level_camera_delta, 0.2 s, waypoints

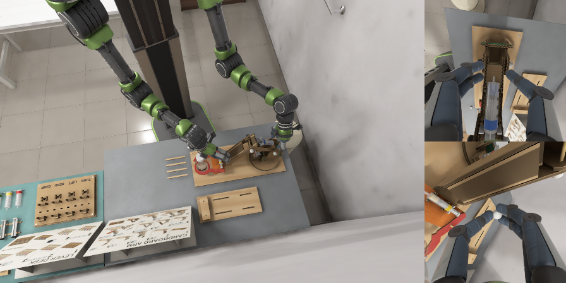R 50 1098 344, 77 60 -25, 56 -80 -21, 4, tips 0 -11 145, 12 10 147, -12 12 145. L 294 1070 422, 0 100 0, 19 0 -98, 38, tips 0 28 145, 12 -27 146, -12 -28 146. Base. Camera 2096, -1 93 37, 100 1 0

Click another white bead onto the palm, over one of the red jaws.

R501492485479472506496t500507497i500492497m500494498 L500500500500500500492t500497499i500503500m500503499 B500500500
